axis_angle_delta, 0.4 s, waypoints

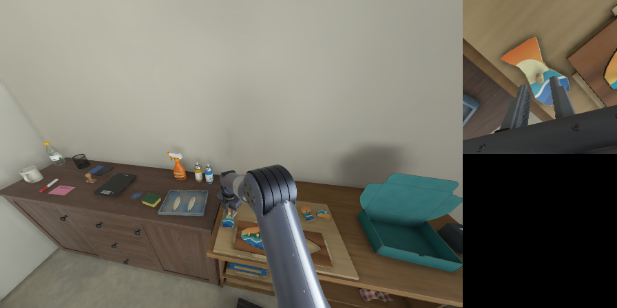R 530 277 66, -1 0 -100, -42 -91 0, 29. Base. Camera 30 172 732, 84 16 -52, 19 -98 0

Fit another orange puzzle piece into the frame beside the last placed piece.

position: 0.3 -0.2 -2.6; rotation: 0.76 -0.65 -0.05 0.1
base: 0.0 0.0 0.0
